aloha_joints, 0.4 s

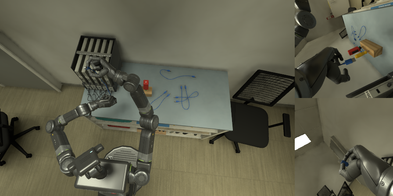R joints 116 4 -29 55 100 -49 56, 509 81 717, -34 94 6, 89 30 35, 1, tips 20 35 106, 19 57 108, 6 45 63, -10 43 56, -22 42 51. L joints 79 43 -49 119 67 -51 -58, 549 60 282, 91 -20 -35, 23 97 3, 18, tips 17 -24 106, 17 -70 108, 7 -44 74, -10 -40 66, -21 -39 60. Torso joints 194. Base. Camera 153 -239 1354, 35 3 -93, 10 -99 1
[1.372, 0.754, -0.848, 2.074, 1.168, -0.898, -1.018, 0.19, 0.017, -0.024, 0.106, 0.017, -0.070, 0.108, 0.007, -0.044, 0.074, -0.010, -0.040, 0.066, -0.021, -0.039, 0.060, 2.016, 0.066, -0.509, 0.968, 1.748, -0.856, 0.982, 0.01, 0.020, 0.035, 0.106, 0.019, 0.057, 0.108, 0.006, 0.045, 0.063, -0.010, 0.043, 0.056, -0.022, 0.042, 0.051, 0.194, 0.000, 0.000, 0.000]

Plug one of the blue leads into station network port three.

[1.368, 0.746, -0.850, 2.061, 1.162, -0.888, -1.025, 0.19, 0.017, -0.024, 0.106, 0.017, -0.070, 0.108, 0.007, -0.044, 0.074, -0.010, -0.040, 0.066, -0.021, -0.039, 0.060, 2.016, 0.066, -0.509, 0.969, 1.748, -0.856, 0.982, 0.00, 0.020, 0.040, 0.104, 0.019, 0.053, 0.106, 0.006, 0.045, 0.062, -0.011, 0.042, 0.056, -0.021, 0.041, 0.051, 0.194, 0.000, 0.000, 0.000]
